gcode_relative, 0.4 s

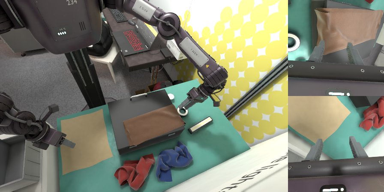R 460 -217 253, 13 24 -96, 77 59 25, 61. L 575 355 201, -12 -56 -82, -17 -80 57, 50. Base. Camera 764 -74 848, -46 35 -82, 55 83 6

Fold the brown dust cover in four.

T2 G91 G1 X-1.4 Y-1.1 Z-0.3
